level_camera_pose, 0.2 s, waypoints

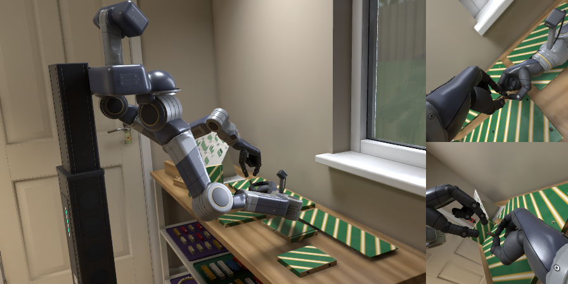R 114 449 1357, -83 1 56, 56 1 83, 0, tips 17 36 106, 19 54 108, 7 45 65, -10 42 57, -22 41 52. L 117 397 1352, -1 100 1, -97 -1 -24, 6, tips 15 -31 125, 15 -62 125, 7 -44 74, -10 -40 66, -21 -39 60. Base. Camera 1330, -1 20 98, 100 6 0
R529612589417501556556501583000t500500500i500500500m500500500r500500500l500500500 L529599588499600501403499476006t500500500i500500500m500500500r500500500l500500500 B500500500

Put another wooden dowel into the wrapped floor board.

R528612589417500555555500583000t501503498i501496497l501499501 L530599587500600500403500477006m500500499
